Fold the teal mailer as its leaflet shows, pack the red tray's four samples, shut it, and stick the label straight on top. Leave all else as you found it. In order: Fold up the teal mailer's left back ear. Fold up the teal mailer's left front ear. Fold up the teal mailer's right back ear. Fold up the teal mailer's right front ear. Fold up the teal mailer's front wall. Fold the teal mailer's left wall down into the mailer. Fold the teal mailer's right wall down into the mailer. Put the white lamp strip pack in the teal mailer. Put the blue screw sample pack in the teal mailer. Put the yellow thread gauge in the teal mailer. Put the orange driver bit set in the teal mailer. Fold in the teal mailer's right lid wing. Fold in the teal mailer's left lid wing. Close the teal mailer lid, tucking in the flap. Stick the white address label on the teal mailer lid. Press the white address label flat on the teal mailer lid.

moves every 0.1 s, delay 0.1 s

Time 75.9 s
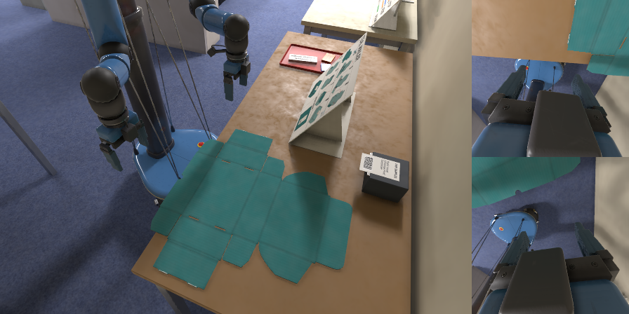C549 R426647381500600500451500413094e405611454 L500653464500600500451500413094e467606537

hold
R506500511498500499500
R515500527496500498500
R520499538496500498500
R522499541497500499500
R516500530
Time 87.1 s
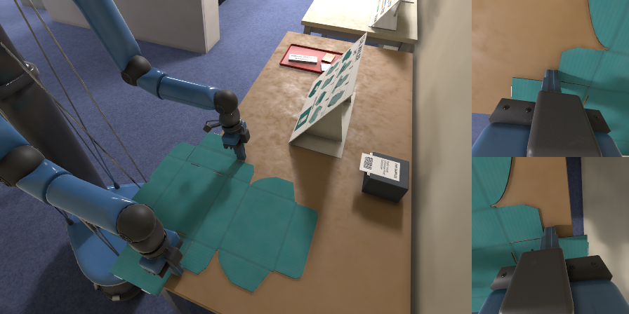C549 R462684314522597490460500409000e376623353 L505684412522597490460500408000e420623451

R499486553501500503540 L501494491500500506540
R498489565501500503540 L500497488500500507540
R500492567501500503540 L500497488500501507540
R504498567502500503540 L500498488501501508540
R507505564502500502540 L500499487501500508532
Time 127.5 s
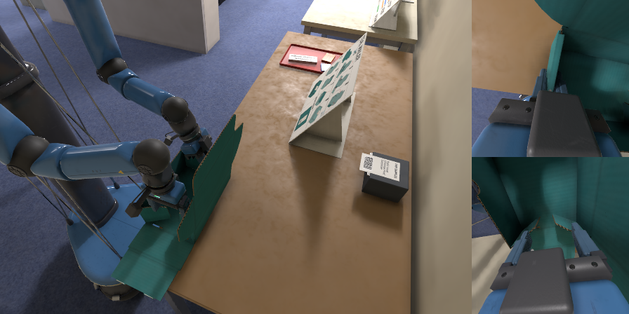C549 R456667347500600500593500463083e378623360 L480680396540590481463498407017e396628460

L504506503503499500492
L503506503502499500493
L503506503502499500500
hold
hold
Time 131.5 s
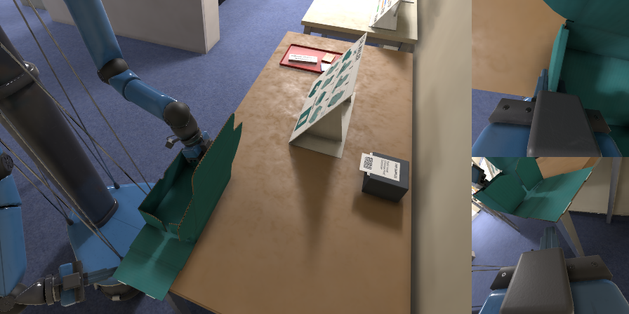C549 R420694318588528538530529409000e351627356 L480684397539591484463500407013e397627459

R510469498501500504540
R505459500504499509540
R506457503507498513540
R510460510510497517540
R513463516512497520540
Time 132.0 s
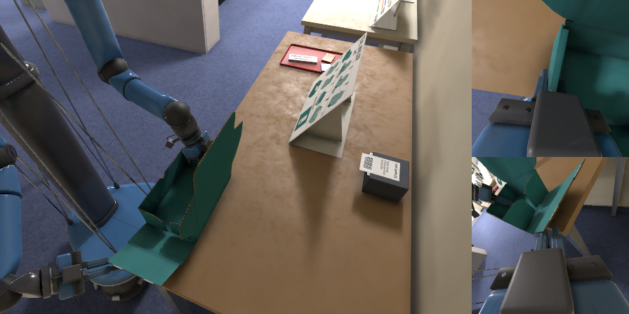C549 R425675319582539542527540412018e350628363 L480684397539591484463499407013e397627459

R515469523512497522540
R517475529511498521531
R519483533510500519500
R519490534509500517500
R509501509506500511500
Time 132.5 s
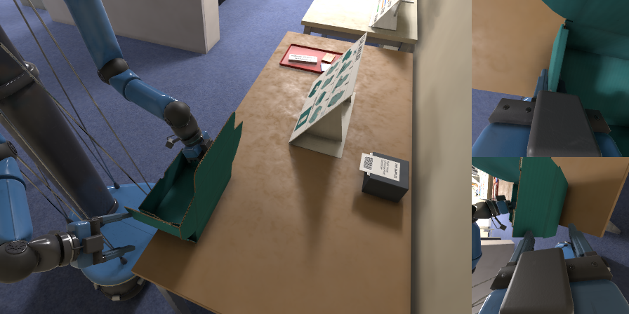C549 R435661335559559555507565424070e350628364 L480684397539591484463500407013e397627459

R497510475504500504500
R495518457503499501500
R499523456502499500500
R514518464502499500500
R531508474501500501500
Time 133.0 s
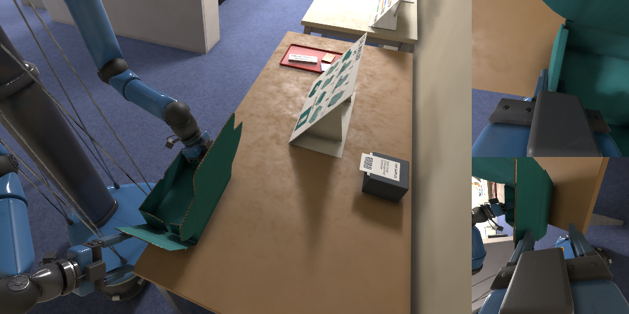C549 R434669319556558559505569428070e357627353 L480684397539591485463500407013e397627459

R538496491500501502500
R535487509499501503500
R528483525
R523482534498501501500
R519484536499501501500
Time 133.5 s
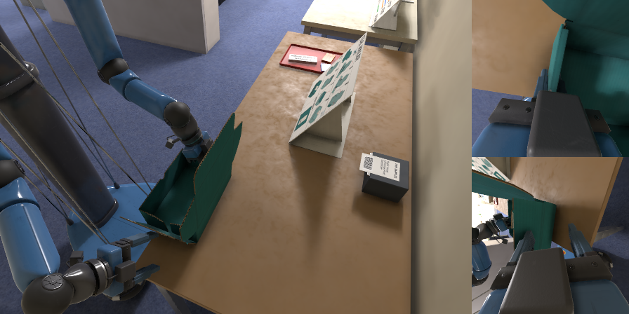C549 R451664322554560559503569428070e366624345 L480684397539591485463500407013e397627459

R516485533499501501500
R511489526
R508494520499501501500
R508502517497502501500
R508510516494503502500
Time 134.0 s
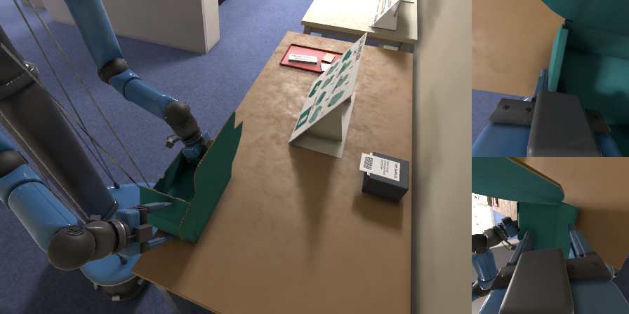C549 R458658338555564555499566424070e363626354 L480684397539591484463499407013e397627459

R506516515492504504500
R506519513489505505497
R503521509488506506500
R501522506487506506500
R497520505489505505500
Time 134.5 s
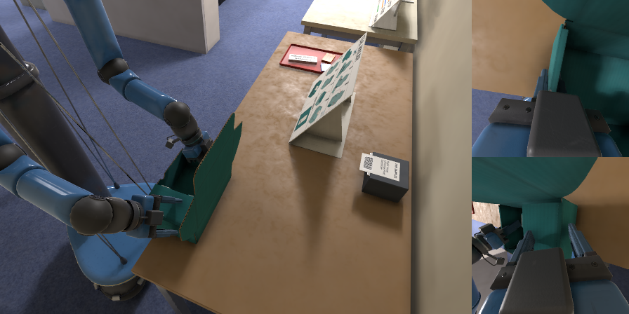C549 R459668344553578535486548414069e358627360 L480684397539591485463500407013e398627459

R493516505491504503492
R493517504492504503500
R498518501492504504488
R501519499490504504500
R502521500489505504490
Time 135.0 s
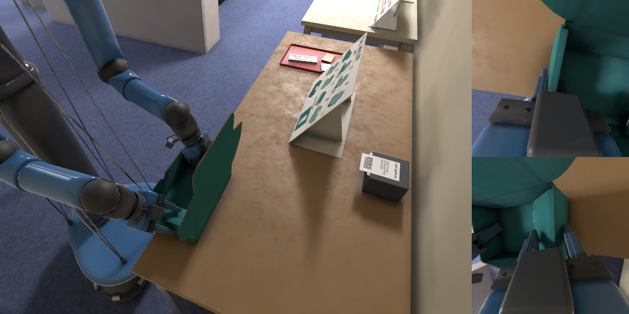C549 R457675345550585519477534409050e354628363 L480684397539591485463500407013e398627459

R503518498489505503487
R503515499491504502490
R503511497492504503490
R503508496494504503490
R502506495494504503490
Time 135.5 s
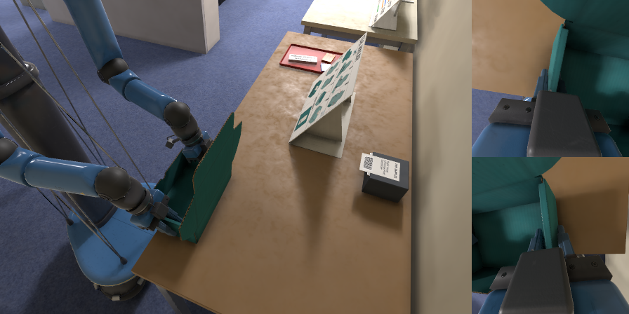C549 R457681343546589496468513406028e353628364 L480684397539591485463500407013e398627459

R501505493493504504490
R500505491493504504490
R500505490493504503490
R500506491494503503490
R501506493496502502491
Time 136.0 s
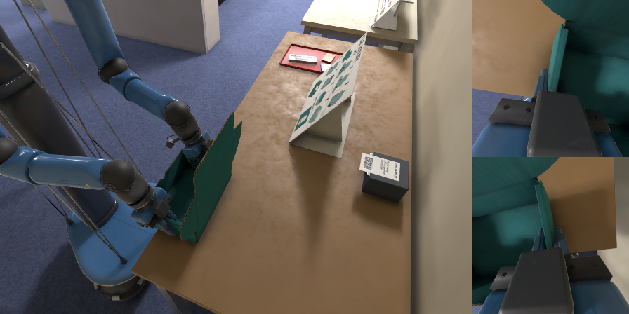C549 R456680341542590486462503408017e354628364 L480684397539591484463500407013e398627459

R501506495498501501492
R501506495498501502493
R501506495498501502493
R501506495499501501493
R501506496499501501493
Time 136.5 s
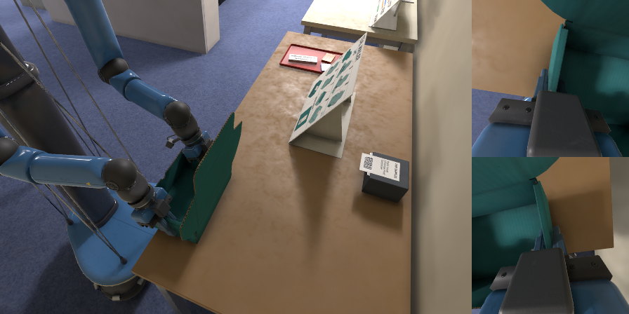C549 R456680341541590483462501408013e354628364 L480684397539591485463500407013e398627459

R502506496500502501494
R502506496500502501494
R501506496500502501508
R501508496
R501511496
R501515496
